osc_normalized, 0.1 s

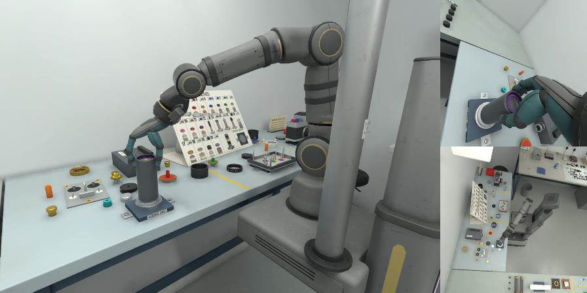R 290 380 122, -1 0 -100, 71 70 -1, 40, tips 12 13 104, 21 66 105, 6 67 105. Base. Camera -226 589 314, 74 -62 -27, -64 -77 2

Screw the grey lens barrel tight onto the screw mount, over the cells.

[0.002, -0.001, 0.005, -0.003, -0.003, -0.309, 0.37, 0.006, -0.003, 0.005, 0.000, 0.000, 0.000, -0.002, -0.008, 0.001, 0.000, 0.000, 0.000]
